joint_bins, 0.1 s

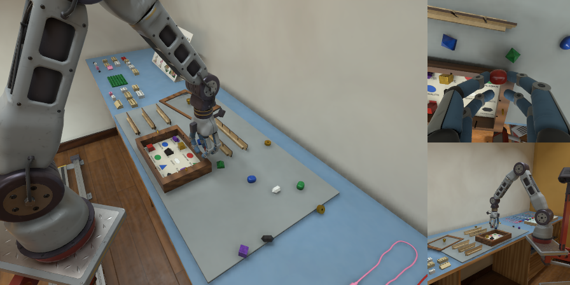R joints 40 26 118 0 36 86, 664 -305 853, -1 0 -100, -59 -81 0, 24, tips 18 -20 147, 18 20 147, -18 17 145, -18 -16 145. Torso joints 345. Base. Camera 53 -458 1402, 76 15 -63, 19 -98 0

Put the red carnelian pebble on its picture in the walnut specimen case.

119 126 133 129 125 146 18 128 128 128 128 127 128 128 126 128 128 129 128 128 128 128 128
